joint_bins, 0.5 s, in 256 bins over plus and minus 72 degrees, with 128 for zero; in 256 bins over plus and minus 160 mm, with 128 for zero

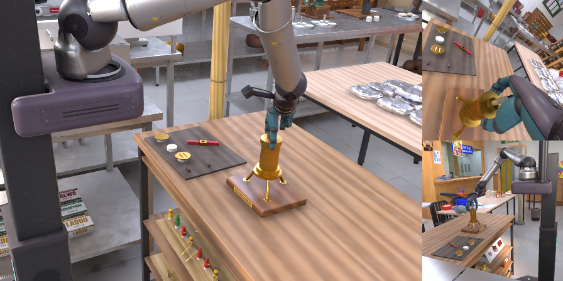R joints 42 71 37 92 7 19 -93, 554 -12 191, 0 0 -100, 54 84 0, 56, tips 15 11 124, 24 82 125, 6 82 125, -10 40 62, -21 40 56. Torso joints 936. Base. Camera -172 -894 750, 46 77 -45, 87 -49 5

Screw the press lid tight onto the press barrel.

119 126 133 153 174 41 170 110 128 128 128 128 128 128 128 128 128 128 129 125 127 129 126 129 128 128 128
